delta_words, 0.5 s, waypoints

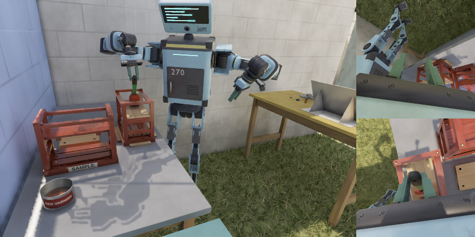R -227 223 1113, 20 91 -38, -93 5 -36, 26. L 301 299 1060, -37 88 31, -64 1 -77, 42. Base. Camera 1402, 1 37 93, 100 -4 0

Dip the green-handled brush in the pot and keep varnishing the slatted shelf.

R left 30 near 4 tipnear 1 tipright 4 close 26 L left 1 up 1 near 1 B500500500
